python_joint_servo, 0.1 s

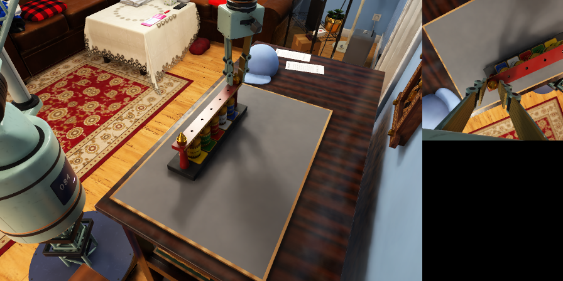R joints -24 33 104 0 44 -94, 713 301 165, 0 0 -100, -89 -46 0, 36. Torso joints 186. Camera 622 -562 707, 0 70 -71, 100 0 0
arm.servo_j([-0.414, 0.576, 1.809, 0.002, 0.760, -1.640])
arm.gripper.move(0.036)
torso.move(0.186)

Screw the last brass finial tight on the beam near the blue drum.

arm.servo_j([-0.414, 0.576, 1.808, 0.000, 0.761, -1.987])
